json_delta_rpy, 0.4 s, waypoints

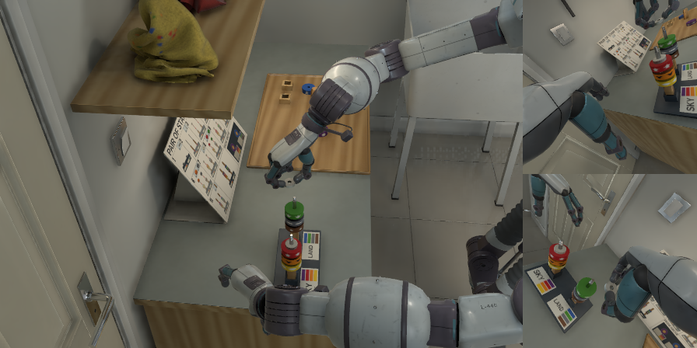R 703 150 207, 2 1 -100, 89 45 2, 11, tips 25 36 133, 27 79 135, 9 56 78. L 765 486 145, 17 -18 -97, -67 70 -25, 119, tips 22 14 152, 30 -130 154, 6 -130 154. Base. Camera 601 1228 1225, 12 -73 -67, -99 -12 -4

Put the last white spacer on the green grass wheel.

{"right": {"position": {"x": -2.7, "y": 19.1, "z": 4.0}, "rotation": {"roll": 0.4, "pitch": -0.2, "yaw": 3.0}, "grip": 0.00, "thumb": {"thumb_x": 0.1, "thumb_y": 4.2, "thumb_z": -1.7}, "index": {"index_x": 0.9, "index_y": -5.7, "index_z": -2.3}, "middle": {"middle_x": 0.0, "middle_y": 0.0, "middle_z": -0.1}}, "left": {"position": {"x": -0.2, "y": -0.3, "z": -0.1}, "middle": {"middle_x": 0.0, "middle_y": 0.1, "middle_z": 0.0}}, "base": {"forward": -0.1, "left": 0.1, "turn_left": 0.0}}
